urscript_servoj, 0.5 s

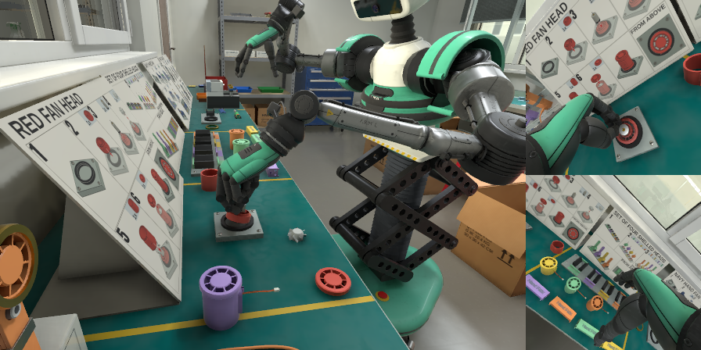R joints 101 56 -53 127 -108 103 -119, 481 -169 256, 0 0 -100, 100 0 0, 96, tips 15 -12 123, 21 106 124, 4 106 125, -13 107 122, -28 104 102. L joints 70 55 -51 94 52 -65 33, 657 284 53, 5 -2 -100, -100 2 -5, 0, tips 16 -44 122, 24 -50 125, 7 -49 123, -10 -43 56, -22 -42 51. Torso joints 135. Camera 772 769 340, -29 -87 -40, -95 31 3
servoj([1.7582, 0.9799, -0.9173, 2.2085, -1.8798, 1.8019, -2.0803]) # right
rq_move(0) # right
set_thumb([0.015, -0.012, 0.123]) # right
set_index([0.021, 0.106, 0.124]) # right
set_middle([0.004, 0.106, 0.125]) # right
set_ring([-0.013, 0.107, 0.122]) # right
set_little([-0.028, 0.104, 0.102]) # right
servoj([1.2299, 0.9618, -0.8841, 1.6480, 0.8989, -1.1345, 0.5697]) # left
rq_move(255) # left
set_thumb([0.016, -0.044, 0.122]) # left
set_index([0.024, -0.050, 0.125]) # left
set_middle([0.007, -0.049, 0.123]) # left
set_ring([-0.010, -0.043, 0.056]) # left
set_little([-0.022, -0.042, 0.051]) # left
set_torso([0.135])

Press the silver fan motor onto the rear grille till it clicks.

servoj([1.2259, 0.9616, -0.8877, 1.6510, 0.8995, -1.1348, 0.5703]) # left
rq_move(170) # left
set_thumb([0.016, -0.021, 0.124]) # left
set_index([0.025, -0.068, 0.125]) # left
set_middle([0.006, -0.071, 0.126]) # left
set_ring([-0.010, -0.041, 0.062]) # left
set_little([-0.021, -0.040, 0.057]) # left
